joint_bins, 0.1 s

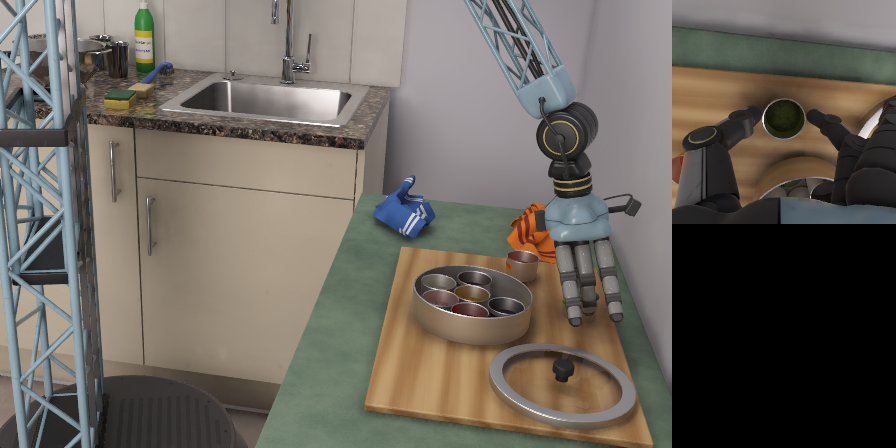R joints 27 89 -7 55 16 23 68, 814 -444 56, 21 -12 -97, -32 -95 5, 62, tips 0 -43 176, 30 124 157, 0 42 178, -30 124 157. Torso joints 862. Camera 148 -1553 642, 19 91 -37, 98 -19 5

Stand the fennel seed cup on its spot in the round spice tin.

128 128 128 128 128 128 128 88 128 128 128 128 128 128 128 125 128 128 128 128 128
